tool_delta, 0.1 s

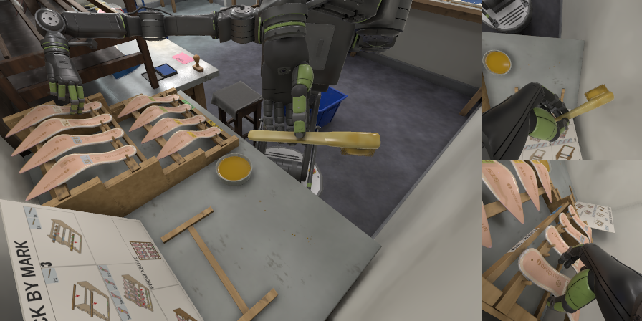R -525 421 611, -34 89 -31, 71 2 -71, 64, tips 15 8 125, 24 86 126, 6 86 126, -10 40 66, -22 39 59. L 83 231 259, -4 36 -93, -20 -92 -34, 3, tips 15 -41 122, 21 -57 126, 4 -60 125, -12 -61 120, -27 -64 109. Base. Camera 1387, -1 75 67, 100 1 0

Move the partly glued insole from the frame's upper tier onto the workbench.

R501499513500500500500t500500500i500500500m500500500r500500500l500500500 L500500500500500500497t503482492i498515494m500501500r500504499l500500500 B500500500
